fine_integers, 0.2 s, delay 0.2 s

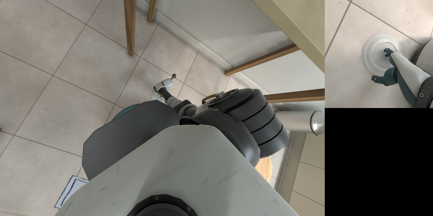R 303 -344 71, 52 17 -83, -79 -26 -55, 96, tips 20 28 125, 26 140 100, 4 138 115, -17 142 101, -34 117 93. Base. Head -35 65. Camera 250 -37 1015, -13 -24 -96, -50 -82 27
30324,-34448,7071,-21296,15435,-4629,9600,2021,2826,12489,2616,14021,10019,351,13836,11461,-1712,14173,10069,-3419,11674,9287,0,0,0,-6104,11329

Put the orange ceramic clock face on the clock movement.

30321,-34446,7173,-21253,15382,-4686,9549,2020,2814,12488,2608,14025,10013,612,14303,11076,-1691,14127,10054,-3526,11784,9115,2,-6,-2,-6075,11314
